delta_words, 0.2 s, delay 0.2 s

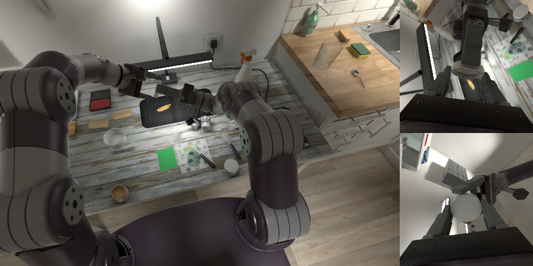R -141 533 530, -94 -33 6, 20 -72 -66, 62. L -162 531 534, 57 72 39, -26 61 -74, 63. Camera 870, 0 84 54, 100 0 0

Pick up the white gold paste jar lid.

R right 3 down 1 near 1 close 10 L left 1 up 2 tipaway 0 open 17
